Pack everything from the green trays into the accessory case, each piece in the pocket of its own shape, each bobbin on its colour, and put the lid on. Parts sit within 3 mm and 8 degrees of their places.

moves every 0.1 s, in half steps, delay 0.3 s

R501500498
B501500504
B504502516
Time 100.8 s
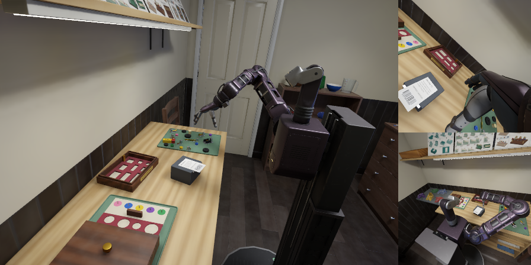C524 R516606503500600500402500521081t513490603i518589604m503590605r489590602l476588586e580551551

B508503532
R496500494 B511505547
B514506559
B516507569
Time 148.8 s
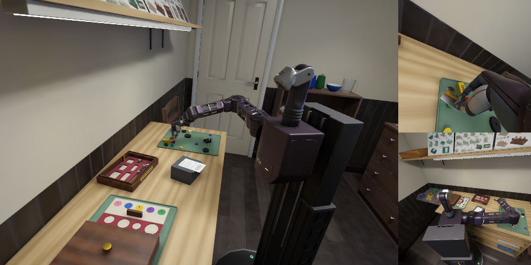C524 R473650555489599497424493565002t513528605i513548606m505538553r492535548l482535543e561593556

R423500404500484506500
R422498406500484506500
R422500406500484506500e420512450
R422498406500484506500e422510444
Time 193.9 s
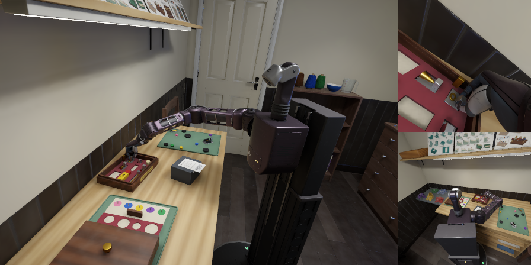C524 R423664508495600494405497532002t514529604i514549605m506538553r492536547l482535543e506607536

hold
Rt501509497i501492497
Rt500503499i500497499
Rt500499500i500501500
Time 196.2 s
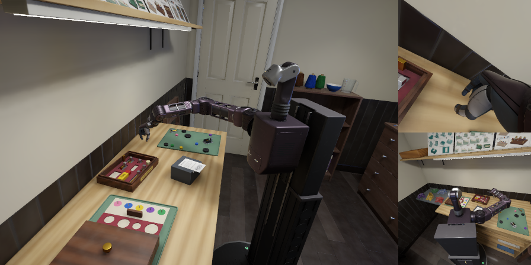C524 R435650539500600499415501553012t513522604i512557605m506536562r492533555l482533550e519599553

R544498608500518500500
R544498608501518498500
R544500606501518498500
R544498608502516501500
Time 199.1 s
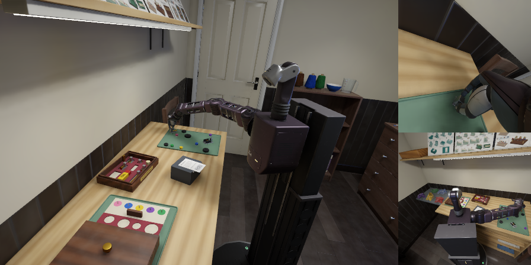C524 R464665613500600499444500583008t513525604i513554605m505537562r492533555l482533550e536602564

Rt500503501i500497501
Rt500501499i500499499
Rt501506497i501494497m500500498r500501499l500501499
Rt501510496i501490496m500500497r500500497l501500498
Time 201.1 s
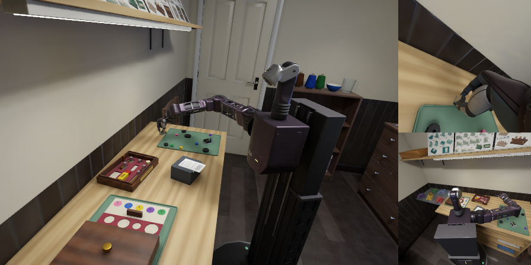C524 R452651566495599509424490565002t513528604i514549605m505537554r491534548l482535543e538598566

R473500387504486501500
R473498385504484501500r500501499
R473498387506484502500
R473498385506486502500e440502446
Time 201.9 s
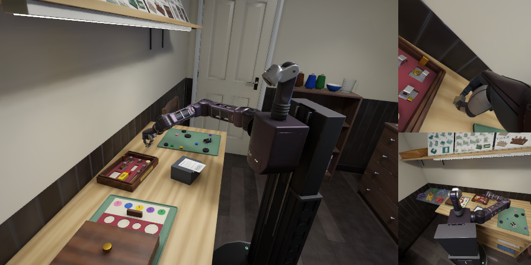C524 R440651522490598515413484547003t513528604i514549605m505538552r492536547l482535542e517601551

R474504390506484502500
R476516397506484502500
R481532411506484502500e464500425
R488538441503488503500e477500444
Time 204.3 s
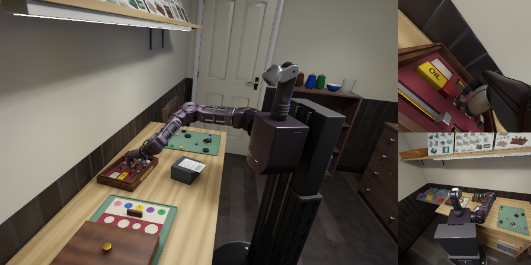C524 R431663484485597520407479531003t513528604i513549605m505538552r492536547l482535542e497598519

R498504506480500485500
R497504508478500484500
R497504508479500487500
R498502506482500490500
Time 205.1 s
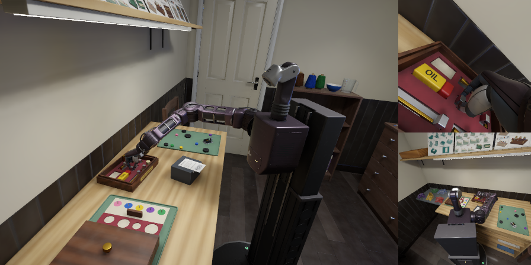C524 R430665485498600501406498533003t513528604i513549605m505538552r492536547l482535542e498599523

Rt501505499i501495499
Rt500499500i500499500
Rt500498500i500502500
Rt500498500i500502500
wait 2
R503486499
R506466502500502500500i499501500m500500502r500500501l500499501
R518450521500506500500t500488500i499512500m500498504r500499505l500498504e509468529
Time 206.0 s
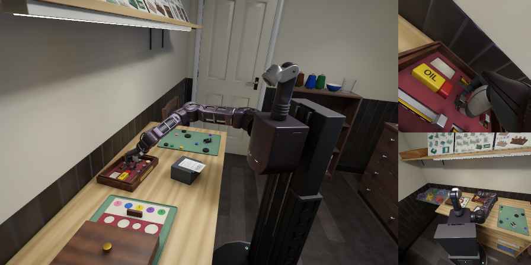C524 R430665486499600500406499533006t513526604i514552605m505538552r492536547l482535542e499599524

R540448550500512500500t499486500i499514500m500499505r500499504l500499503e527464558
R557460576500518500500t500488500i500512500m500499506l501499505e539474577
R567476590500518500500i500506500m500500505r500498503e550488584
R570490593501516498500m500500505r500498503l501499503e558494585
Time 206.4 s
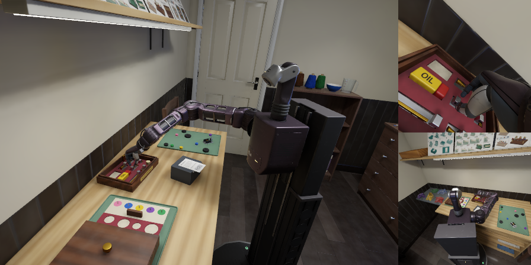C524 R431660487499600500406499534009t513524604i513554605m505538554r492535548l482534544e500596526

R572496594501516498500l500499502e565500583
R570498591501516498500r500500502e570498579
R572500592501516498500l500500501
R575500591501514498500
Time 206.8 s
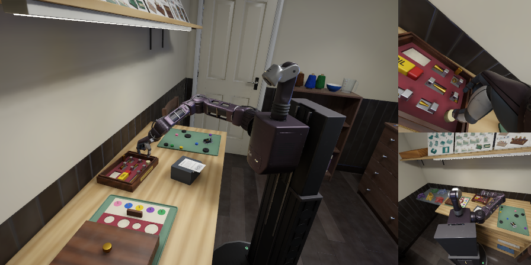C524 R443654504498600500411498545026t513513604i513566605m505536561r492533553l482533548e509593542

R577500591500514500500r500501501
R578498588500516500500
R581498585501516498500
R582498581501514498500
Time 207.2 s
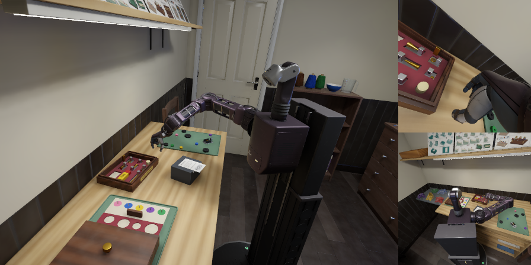C524 R457654522499600500416499554027t513512604i513566605m505537562r492533555l482533550e523593557

R584500581501514498500
R585500580500516500500
R588500576500516500500e611516521
R589500573501516498500e611510514
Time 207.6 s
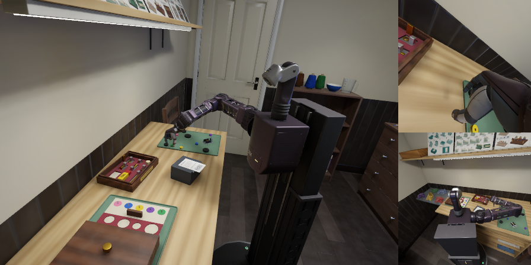C524 R473654539499600500422499562027t513512604i513566605m505537562r492534555l482533550e543595568

R590500571499516497500e607490507
R592500571501516498500
R593500569501516498500
R593498569500516500500
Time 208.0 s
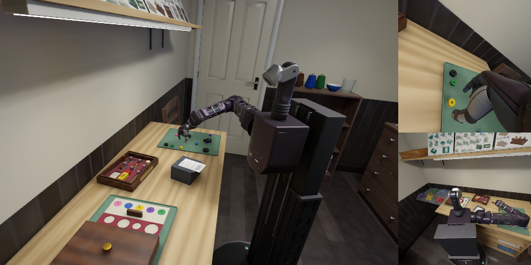C524 R490654555499600500429499570027t513512604i513566605m505537562r492534555l482533550e565598573

R591498569500516500500e601466477
R589500566501516498500e591466474
R586502565501516498500e580478470
R574506555500514500500
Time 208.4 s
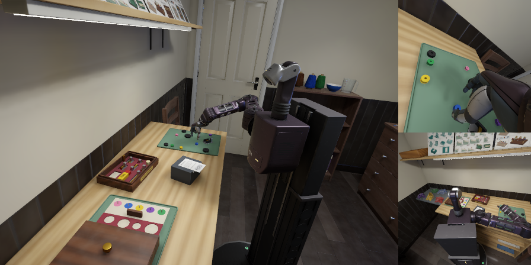C524 R508654569499600500437500577027t513512604i513566605m505537562r492534555l482533550e587595571

R554512539500510500500
R529512520
R510510508
R500506500
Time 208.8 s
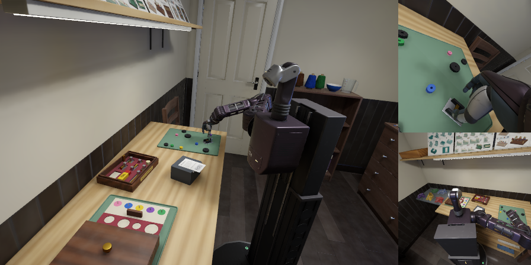C524 R525654582500600500445500584027t513512604i513566605m505537562r492534555l482533550e604590565

R499504497
hold
hold
hold
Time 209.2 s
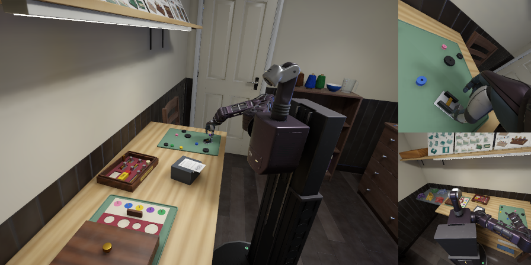C524 R529656585500600500447500585027t513512604i513566605m505537562r492534555l482533550e607590564

hold
hold
R495500496
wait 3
R497518497
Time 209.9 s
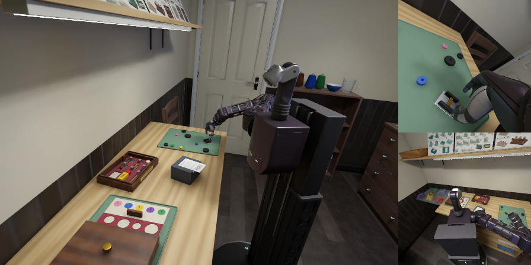C524 R529657584500600500447500585027t513512604i513566605m505537562r492534555l482533550e606590564

R497536497i500499500
R497544497t500505500i500495500m500500499
R499538497t500503500i500497500m500499500
R499524497t500505500i500495500m500500499
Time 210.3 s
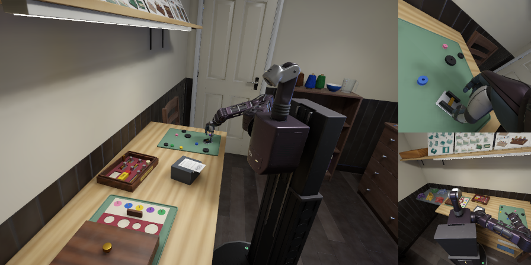C524 R529659584500600500447500585027t513512604i513566605m505537562r492534555l482533550e606590564

Rt499500500i500501500m500500501
Ri500501500
Rt500504500i500495500
Ri500495500
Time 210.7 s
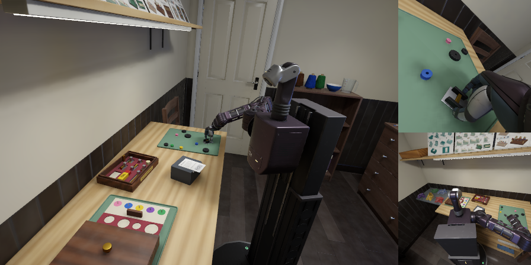C524 R529666584500600500447500585021t513516604i513562605m505536562r492534555l482533550e604594565

Ri500495500
Rt500501500
Rt500505499i500493498m500500499r500500499
Rt501511498i502488497m500500497r500500497l500500498
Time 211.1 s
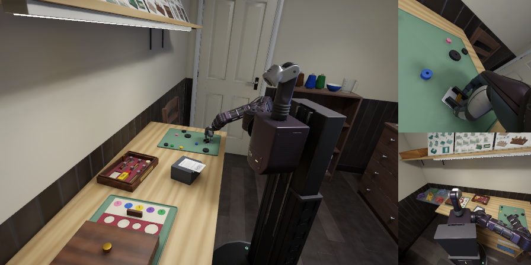C524 R528666584500600500447500585018t513518604i513560606m505536563r492534555l482533550e604594566

R499496497t501513497i502486496l501500498
R497474497503498499500t501513497m500500497
R490450492503496499500t501514497m500500497r500500498l501500498
R468434476502490501500r500500498
R442432459501486503500m500500497r500500498l500500498
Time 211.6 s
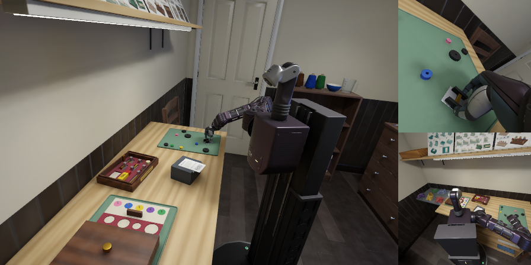C524 R528665584500600500447500585016t513518604i513558605m505536560r492534553l482533548e604594566

R417450446504484501500e437500525
R402472439504484501500m500500497r500500498l500500498e416514531
R394488432504484501500e399518531
R395496431504484501500e390520524
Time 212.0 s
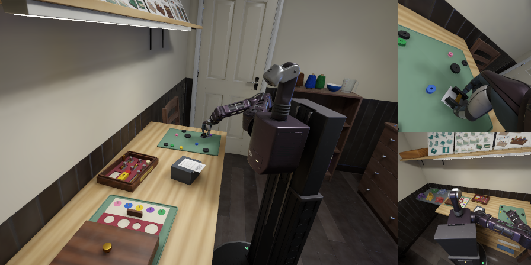C524 R521653580499600501441498581016t513519604i513558605m505536557r492534551l483533546e602589566

R395498431504486501500m500501498r500501498l500501499e382516517
R396500433501486503500
R396500433501486503500
R399500432503486503500
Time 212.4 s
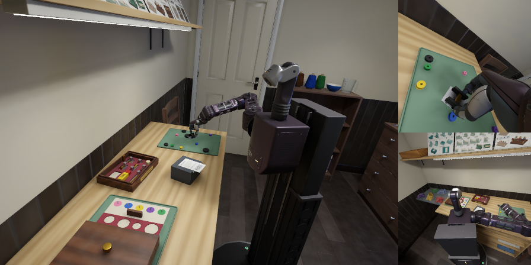C524 R501651567498600504432496574016t513519604i513558605m505536554r492533549l482533545e583592572

R402498429504486501500r499501499l500501499
R402498427504486501500
R406498424503486503500
R407500420503484503500
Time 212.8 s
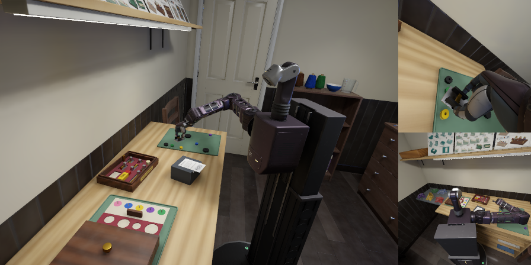C524 R480651554497600505426494567017t513519604i513558605m505537553r492534548l482534544e559595572

R408498416503484503500
R413500415504484501500e405502444
R416498412503486503500
R419498409503486503500
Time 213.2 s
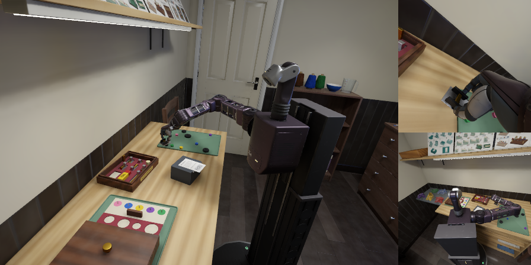C524 R461651539495600507420492559017t513519604i513558605m505537553r491535547l482535543e538597566

R423498404501486503500
R427498403501486503500e425496422
R432498401503488503500e433492418
R437496398503488503500e435492410
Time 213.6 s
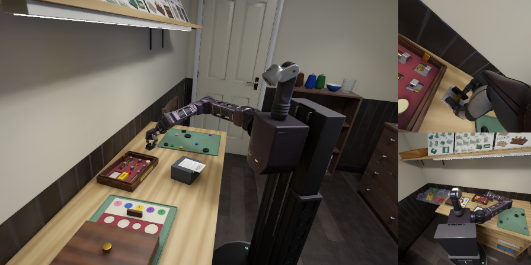C524 R444651522494599508414491551017t513519604i513558605m505537553r491535547l482535543e519598554

R441498393503486503500
R441498393503486503500
R443500394503484503500
R445504395503484503500
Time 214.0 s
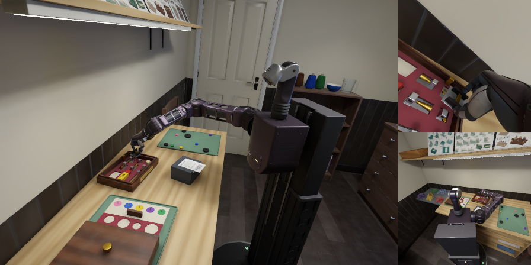C524 R430651503493599509410489543017t513519604i513558605m505537553r491535547l482535543e505597537

R447516400503484503500
R452530412503486503500
R469540443501490503500
R487540475501494503500
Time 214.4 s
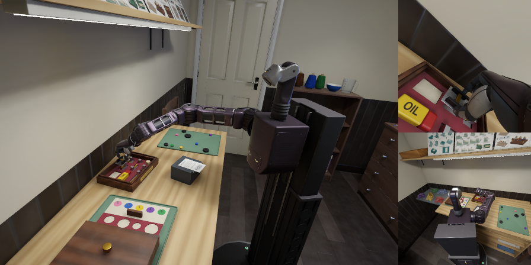C524 R418652482490599510406487533017t513519604i513558605m505537553r491535547l482535543e496599517

R499528496
R502516501
hold
R503502499
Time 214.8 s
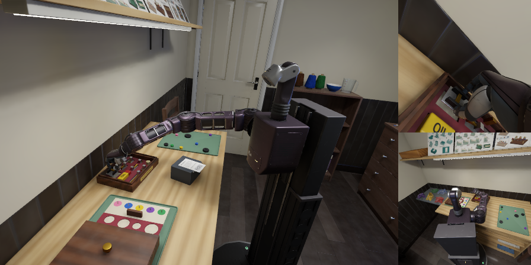C524 R412659472489599511405486527017t513519604i513558605m505537553r491535547l482535543e494604501

hold
hold
hold
hold
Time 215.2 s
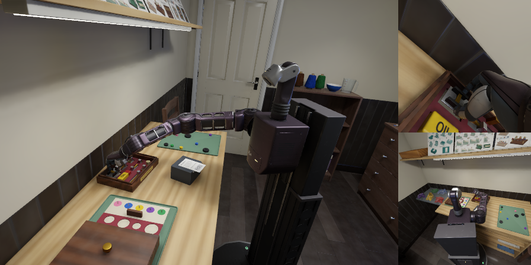C524 R412661472489599511405486527017t513519604i513558605m505537553r491535547l482535543e494606500

hold
hold
hold
R506498500
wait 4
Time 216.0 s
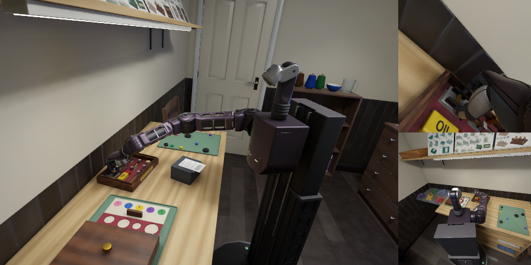C524 R413661472489599511405486527017t513519604i513558605m505537553r491535547l482535543e494606501

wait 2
R501500498498500499500
R501504496
R501506496
R501506496500502500500
R503502497
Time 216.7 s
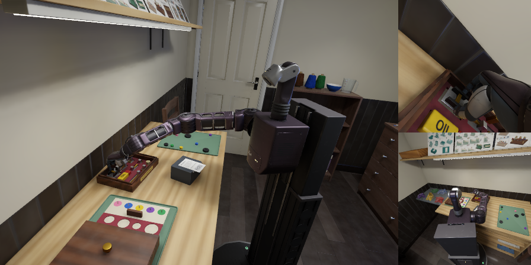C524 R413661472489599510405486527017t513519604i513558605m505537553r491535547l482535543e494606501

R506500494
hold
R503498497
R503500499497500501500
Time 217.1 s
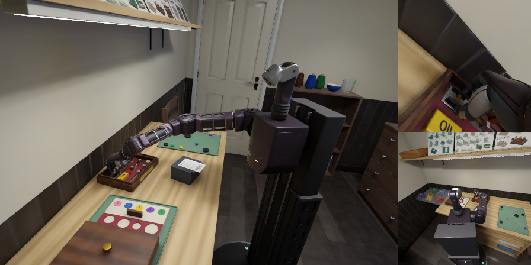C524 R413663472489599510405487528017t513519604i513558605m505537553r491535547l482535543e494607500

R503502499496498501500
R504504501493498502500
R504504501493500502500
R503504503493500502500
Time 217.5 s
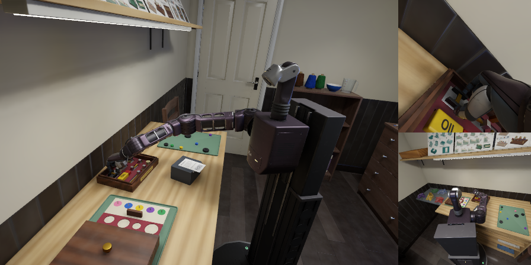C524 R413663471489599509405487528017t512519604i513558605m505537553r491535547l482535543e494607500

R501502503493500502500
R502500501t502514497i501488497r500501500
hold
hold
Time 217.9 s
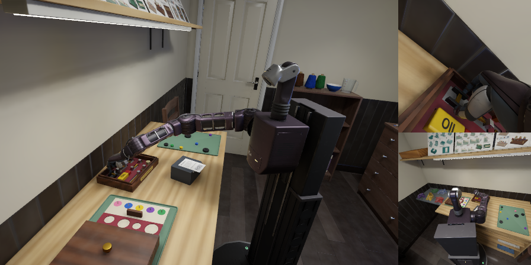C524 R413664472488599504405487528016t513519604i513558605m505537553r491535547l482535543e495608502

hold
Rt501510498i501491498
Rt500503499i500497499
Rt500499500i500501500
Rt500497500i500503500
Rt500496500i500504500
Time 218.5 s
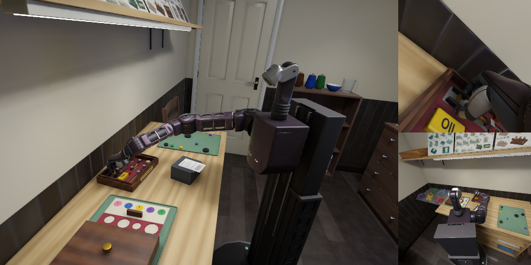C524 R413664472488599503405487528017t513519604i512559605m505537553r491536547l482535543e495608503

hold
hold
Rm500500501r500499501l500500501
hold
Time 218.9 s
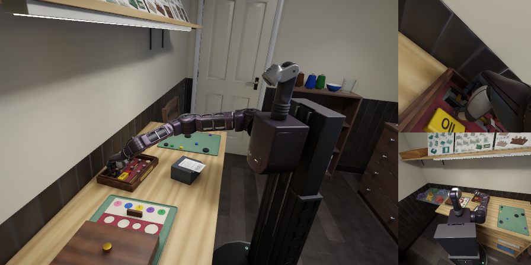C524 R413664472488599503405487528022t513516604i512563605m505537553r491536547l482535543e495608503

R503494499
R503490499
R503486499
R503482499
R500474500m500499504r500500502l501498502
R500464500i500501500m500499506r500499505l500499503
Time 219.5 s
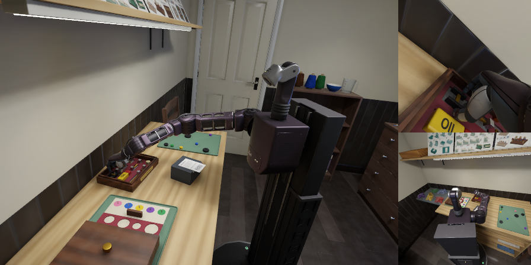C524 R413663472487599503405487528023t512514604i512563605m505537554r492535548l482535544e495608504

R503456499m500499506l500499504
R505456497m500500505r500500503
R503470497r500500502l501499502
R503488499r500500502l501499502
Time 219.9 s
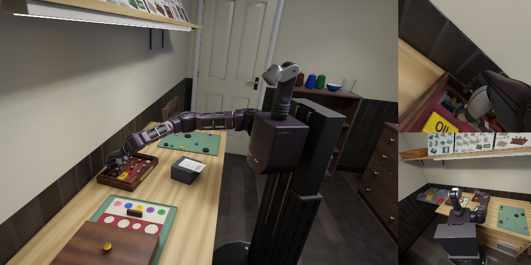C524 R413659472487599503405487529023t513514604i512564605m505536557r492534550l482533546e494606505

Rl500500501
Rr500500502l500500501
Rr500500501
Rt500499500i501501500m500500501
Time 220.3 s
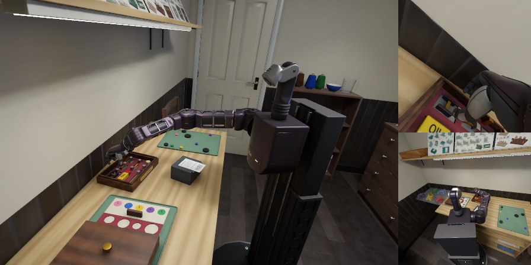C524 R413653472487599503405487529024t513514604i512565605m505536562r492534554l482533549e494603506

Rt500494501i502508501m499501510
Rt500485501i504515501m499510528
Rt500479500i506521500m499535540
Rt500481498i505514499m501546533
Ri504510498m501543516
Rm501525503
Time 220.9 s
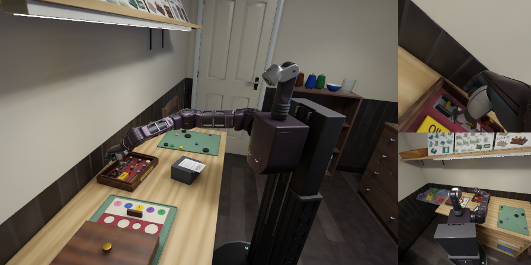C524 R413653472487599503405487529040t512505605i515576606m504539581r492534555l482533550e494603506

Rm500511499
Rm500504499
hold
R506498494500494500500t500516501i500488501m500489500
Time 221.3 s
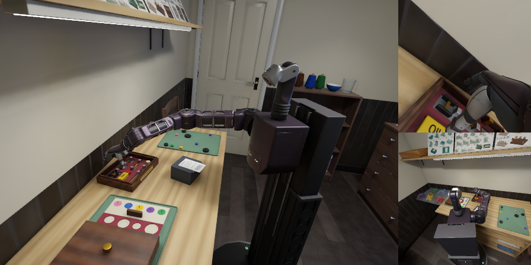C524 R413653472487599503405487528081t512490603i520588605m505587606r492534555l482533550e494603506

R512498483502486501500t500517501m500488500
R521498469503476499500i500487500m500488500e502492513
R530498455503468497500t500512500i500490500m500488500e502490513
R534496448501462496500t500514500i500488500m500488500
R538498445501458496500t500515500i500488500m500488500
